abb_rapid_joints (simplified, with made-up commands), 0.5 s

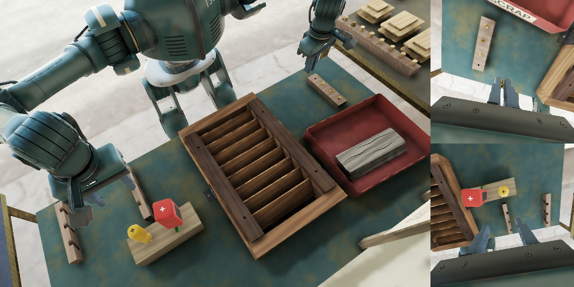R joints 111 62 -86 92 -79 112 -147, 446 -360 277, -1 0 -100, 0 -100 0, 56. L joints 102 79 -95 134 -84 94 -120, 315 300 136, 0 1 -100, 9 -100 -1, 8. Torso joints 335. Base. Camera 708 -236 743, -46 19 -87, 51 86 -8
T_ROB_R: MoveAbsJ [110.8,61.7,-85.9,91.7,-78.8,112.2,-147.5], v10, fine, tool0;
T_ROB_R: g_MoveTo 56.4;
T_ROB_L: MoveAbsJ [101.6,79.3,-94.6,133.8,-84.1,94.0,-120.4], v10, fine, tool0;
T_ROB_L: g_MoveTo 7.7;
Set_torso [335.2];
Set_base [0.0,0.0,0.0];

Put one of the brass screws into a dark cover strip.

T_ROB_R: MoveAbsJ [110.6,61.9,-86.0,91.9,-78.8,112.0,-147.5], v10, fine, tool0;
T_ROB_L: MoveAbsJ [101.6,52.9,-95.8,130.3,-82.6,88.5,-98.0], v300, fine, tool0;
T_ROB_L: g_MoveTo 0.4;
Set_torso [337.2];
Set_base [0.0,-0.1,0.0];
